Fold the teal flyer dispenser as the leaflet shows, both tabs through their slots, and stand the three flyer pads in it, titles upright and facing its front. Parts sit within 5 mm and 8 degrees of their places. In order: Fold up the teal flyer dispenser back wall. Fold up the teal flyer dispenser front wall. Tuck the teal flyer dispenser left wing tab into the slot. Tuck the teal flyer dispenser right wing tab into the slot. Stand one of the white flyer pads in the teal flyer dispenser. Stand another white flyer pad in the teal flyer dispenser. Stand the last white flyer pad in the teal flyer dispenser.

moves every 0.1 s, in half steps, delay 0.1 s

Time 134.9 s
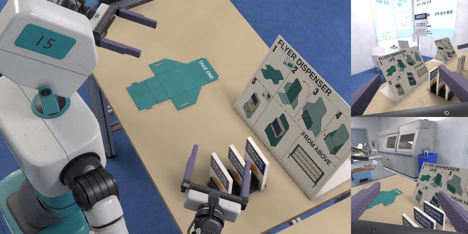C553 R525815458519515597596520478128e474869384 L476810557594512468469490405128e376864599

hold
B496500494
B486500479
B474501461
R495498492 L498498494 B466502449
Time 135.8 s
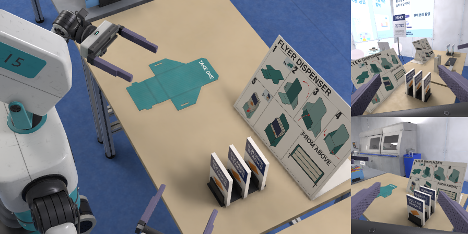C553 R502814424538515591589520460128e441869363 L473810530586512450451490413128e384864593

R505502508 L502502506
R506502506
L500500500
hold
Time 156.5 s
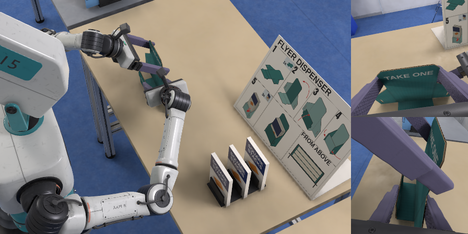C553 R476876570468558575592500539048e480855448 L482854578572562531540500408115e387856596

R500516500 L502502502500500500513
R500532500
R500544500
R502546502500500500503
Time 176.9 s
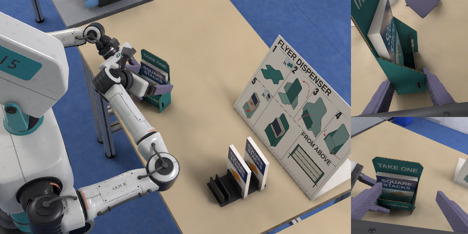C553 R480853554545567559580500439120e487828452 L470888569563561453440500420058e354860594

R566490417498510500500
R562490413500514500500
R560490409500518500500
R555490408500520500500
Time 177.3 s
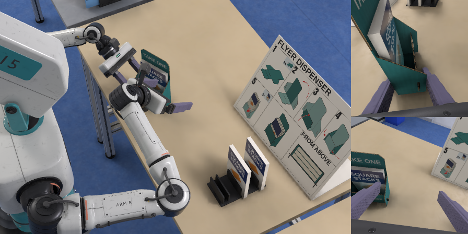C553 R494851535549567556575500434128e493829433 L470888569563562453440500420058e354860594

R553490408500520498500
R553490408500520498500
R555490408498520500500
R557494408498520500500
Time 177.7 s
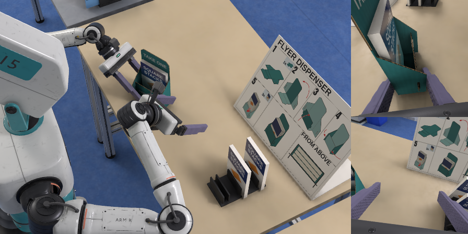C553 R506848514557566549565500424128e495829416 L470888569563562453440500420058e354860594

R558500410500520500500
R562510413500518500500
R564518417500514500500
R565526425500512498500
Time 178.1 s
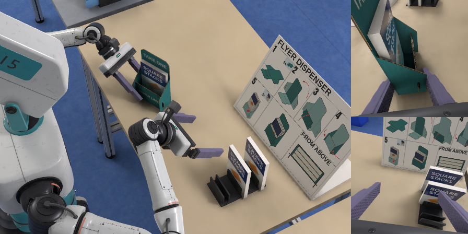C553 R519848494563566540553501415128e492830398 L470888569563562453440500420058e354860594

R561530435498512498500
R548526450498510500500
R534516465500506500500
R517508483
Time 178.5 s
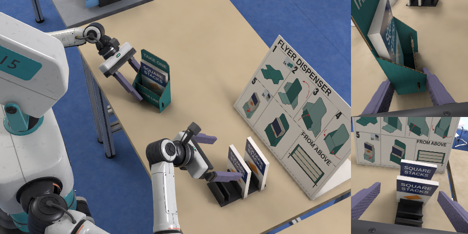C553 R532854480567566535546500411128e487832385 L470888569563562453440500420058e354860594

hold
hold
hold
R513510507500500500492
R525520512
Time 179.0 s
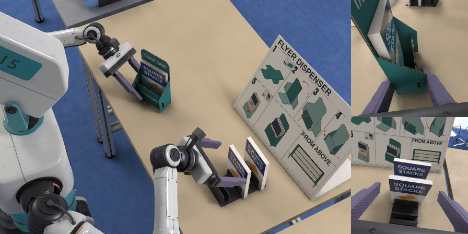C553 R534855478567566534545500411128e485832383 L470888569563562453440500420058e354860594

R527522514
R523520512
R515512507
hold
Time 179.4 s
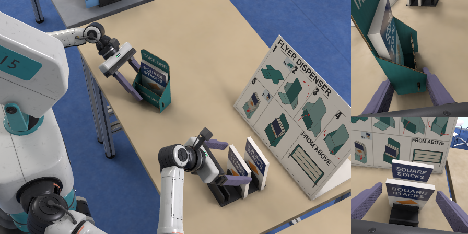C553 R540859480567566534545500411120e486835385 L470888569563562453440500420058e354860594

R500500502
R500500502500500500480
hold
R500500500
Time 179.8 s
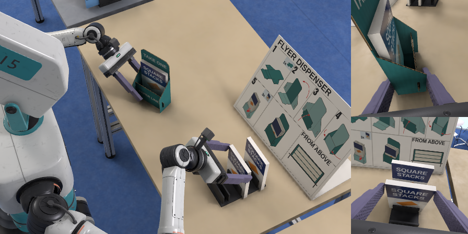C553 R540860481567566534545500411104e486835385 L470888569563562453440500420058e354860594

Re502490500
R500500500500500500493
R500500500500500500504
hold
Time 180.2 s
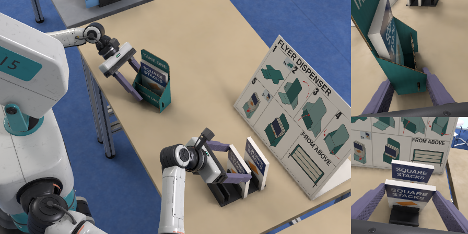C553 R540860481567566534545500411104e486834385 L470888569563562453440501420058e354860594

hold
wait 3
R500480500
R500456500
R500436502
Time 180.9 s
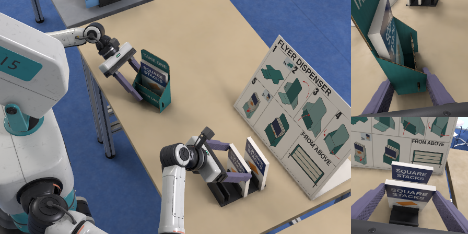C553 R540857481567566534545500411104e487833385 L470888569563562453440500420058e354860594

R496428506
R484430521500496500500
R467440541500494500500
R450462562500490498500
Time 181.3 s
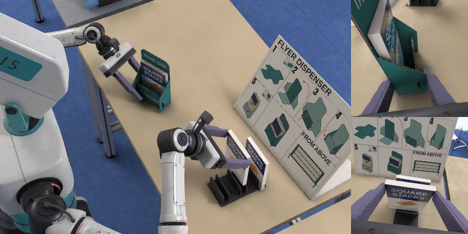C553 R538842484566566536547500412104e489827389 L470888569563562453440500420058e354860594

R437482577500486498500
R432490581500486500500
R430492583500484500500
R430492583502484500500
